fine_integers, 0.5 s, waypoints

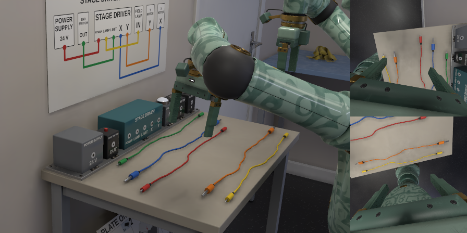R 340 -85 263, 0 0 -100, 0 -100 0, 110. L 477 217 164, 6 17 -98, 95 -33 0, 110. Base. Camera 30 1181 541, 43 -84 -32, -88 -47 6
34015,-8532,26308,31407,5,-22,11000,47723,21706,16376,-24692,-17595,-2176,11000,0,0,0

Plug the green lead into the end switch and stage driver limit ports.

33704,-8496,25602,31418,10,-18,11000,47570,21699,15779,-24791,-17517,-2075,11000,-12,-7,-4
